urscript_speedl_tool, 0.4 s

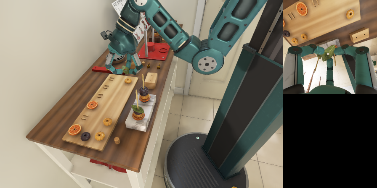R -76 342 489, -1 100 1, 93 1 37, 28, tips 0 -25 136, 18 10 136, -18 10 136. Base. Camera 1356, -5 69 73, 100 7 0

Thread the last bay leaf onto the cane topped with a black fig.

speedl(in_tool([-0.027, 0.004, -0.018, -0.01, -0.01, -0.10]), a=5)
rq_move(233)
set_thumb([0.000, 0.003, -0.001])
set_index([0.001, -0.002, 0.001])
set_middle([-0.001, -0.002, 0.000])
set_base([0.000, 0.000, 0.000])
